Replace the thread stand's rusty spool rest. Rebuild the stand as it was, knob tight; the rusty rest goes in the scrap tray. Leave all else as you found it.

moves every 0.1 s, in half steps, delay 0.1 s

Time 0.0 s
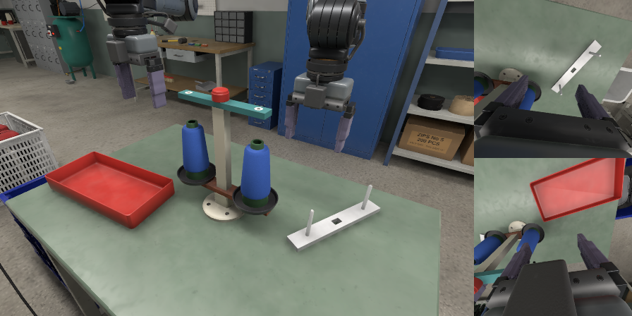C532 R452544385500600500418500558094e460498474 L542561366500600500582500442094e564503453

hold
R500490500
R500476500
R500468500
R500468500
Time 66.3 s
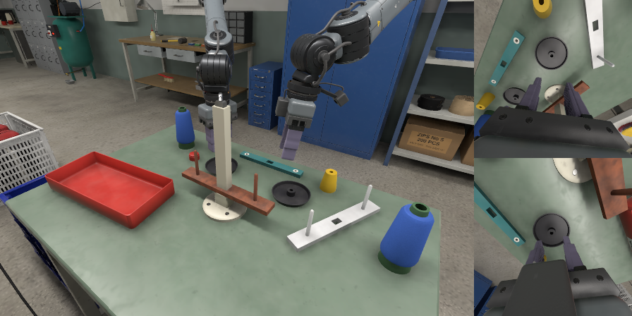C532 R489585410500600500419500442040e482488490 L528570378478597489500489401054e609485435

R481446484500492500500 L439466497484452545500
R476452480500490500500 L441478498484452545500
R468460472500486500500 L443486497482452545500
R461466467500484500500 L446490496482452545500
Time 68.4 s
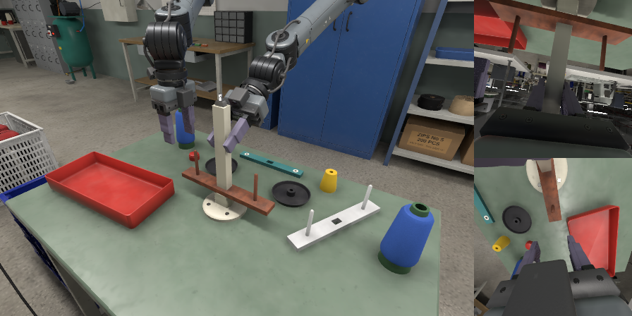C532 R467570391500600500442500419056e474488478 L493560365450552431581500442032e582486451

L500416500
L500406500
L500400500
L500396500
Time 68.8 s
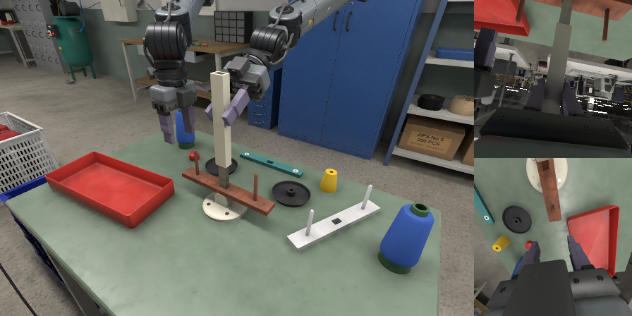C532 R467570391500600500442500419056e474488478 L493541365450552431581500442032e587484458

L500396500
L500398500
L498396499
L499396497
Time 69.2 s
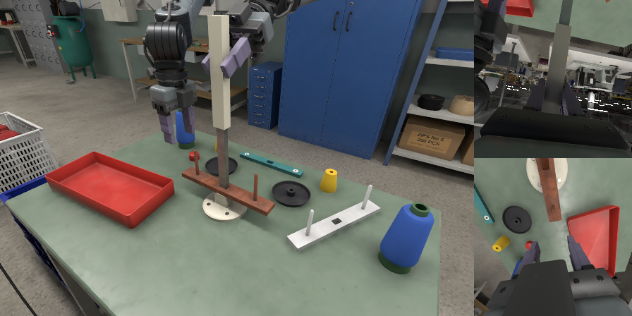C532 R467570391500600500442500419056e474488478 L493518365450552431581500442032e587482463

L503402503e485494511
L522428532e512486529
L543460560e544474547
L553502573e568468551
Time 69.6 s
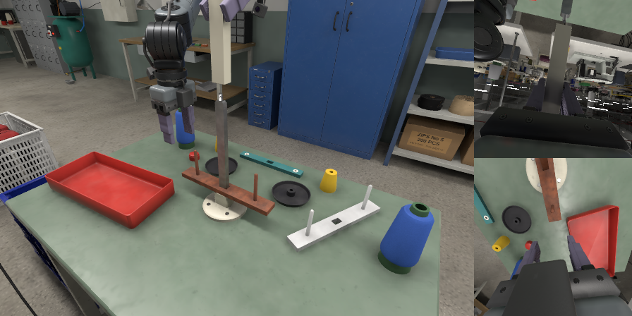C532 R467570391500600500442500419056e474488478 L496500370450552431581501442032e590478469

R503500499 L549534567e578468537
R509496488 L537566553e571476517
R521494478 L528586539e552488499
R539496462 L520596525e534498490
